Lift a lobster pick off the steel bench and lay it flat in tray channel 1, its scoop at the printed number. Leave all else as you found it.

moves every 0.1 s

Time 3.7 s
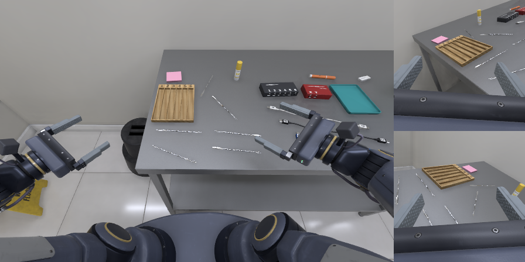C553 R549590330432518571563466570110e555534235 L428598329558515580576524440110e433532245

R500500500500500500491
R493500502499499500500
R482501506497498500483
R469503511496497500500
R459505515497497501476
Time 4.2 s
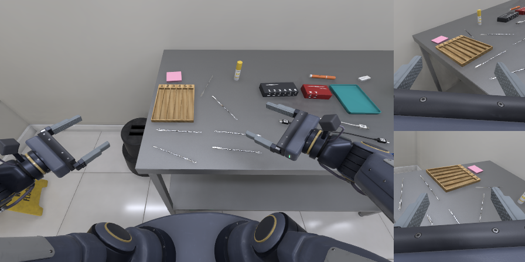C553 R540591334429520568561469573087e557534234 L428598329558515580576524440110e433532245

R453507518499497502500
R451509519501498502492
R450511520502499502500
R451513519503499501491
R452516518502498498500
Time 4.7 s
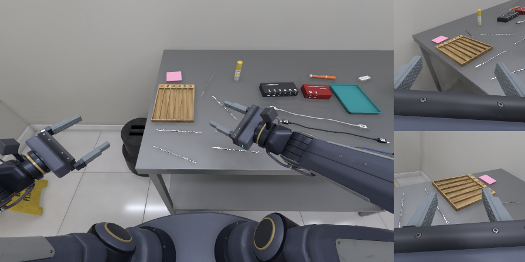C553 R514597344426517565559468574067e571534247 L428598329558515580576524440110e433532245

R455518517501498496492
R455520517498497493500
R455523516494495489491
R459523513492493487500
R466521509490493486492
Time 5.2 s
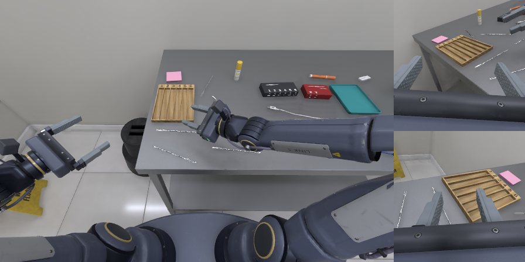C553 R491608352425535557546466582044e581538276 L428598329558515580576524440110e433532245

R473520507489493486500
R479518505489493486491
R483517505489493486500e516528546 L501499499
R486514505489494487493e512529545
R486513502488493487500e504528543
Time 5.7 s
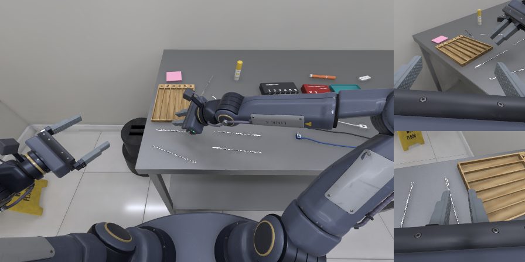C553 R481617355431562538528475593026e586549299 L428598329558515580576524440110e433532244

R489512501488494488500
R490513499487493487500
R491513499488493487500
R492512499488493487500
R494511499488493488500
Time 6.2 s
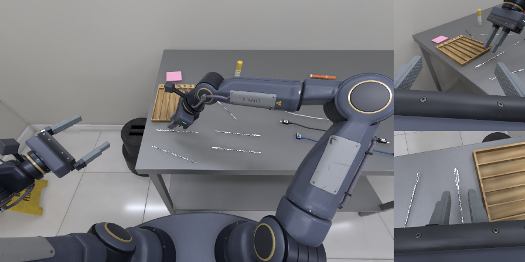C553 R476623356445583513512492599026e580560316 L428598329558515580576524440110e433532244

R493514500490494490500
R490518502494497493500
R490517502497499497500
R492515502
R496510501500500500500
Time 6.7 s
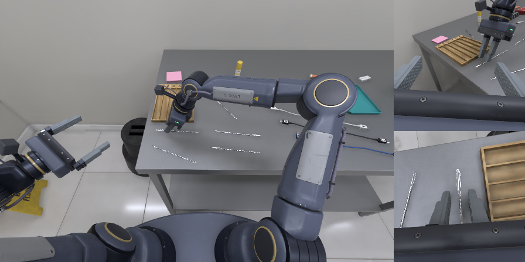C553 R471632357452588503507500600026e571567325 L428598328558515580576524440110e433532244

hold
hold
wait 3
R501498499
hold
hold
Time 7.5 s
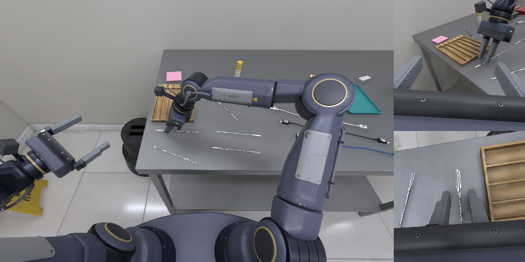C553 R471632357452588503507500600026e571567326 L428598329558515580576524440110e433532244

hold
R501500499
R502502498
R502504498
R502504499
R501504499
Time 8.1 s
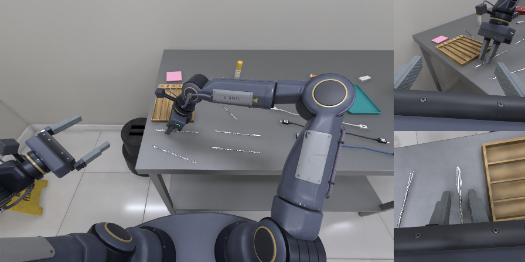C553 R472634357452588503507500600026e571567326 L428598329558515580576524440110e433532244

R501504499
R501505499
R501505499501500500500
R501499499500500500500
hold
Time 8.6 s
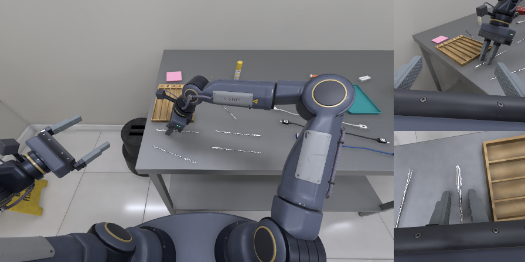C553 R472635357452587503507500600026e572568326 L428598329558515580576524440110e433532245

hold
hold
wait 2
R501499499501500500474
hold
hold
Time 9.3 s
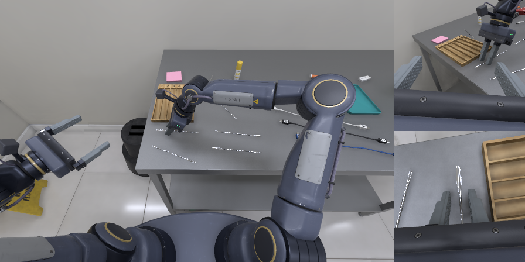C553 R472635357452588504507499600025e572567326 L428598329558515580576524440110e433532244

hold
hold
hold
hold
hold
R500492500500501500500
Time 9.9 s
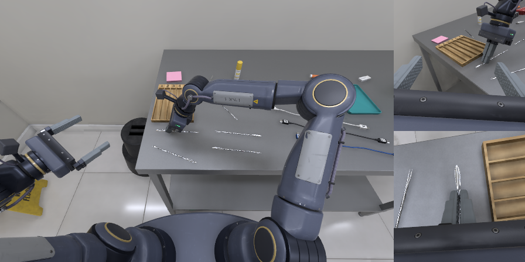C553 R472635357452588504507500600003e572567326 L428598329558515580576524440110e433532244

R500484501500503500500
R499480504500508500500
R498480506501513501500
R496481510501517501500
R496482514501518501500
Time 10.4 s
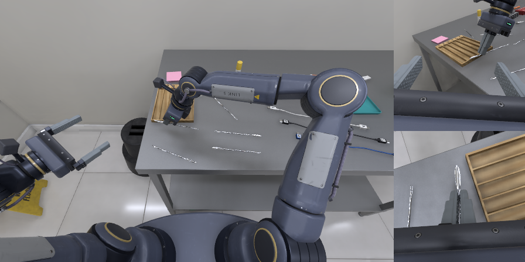C553 R471625360453587514528499596003e570561322 L428598329558515580576524440110e433532244

R495484518502519501500
R494487520502520501500
R494490521502520501500
R494493522502519501500
R494495522502519501500
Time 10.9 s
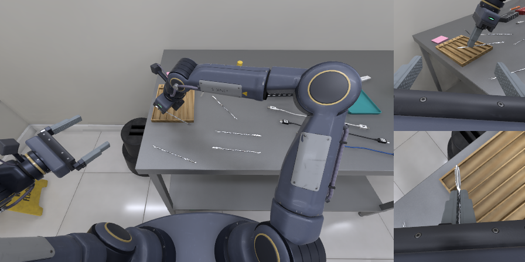C553 R467620372460586532559498580003e561555318 L428598329558515580576524440110e433532244

R493496522501519501500
R493496522501519501500
R494498522502519501500
R495499521502519501500
R495500521502520501500
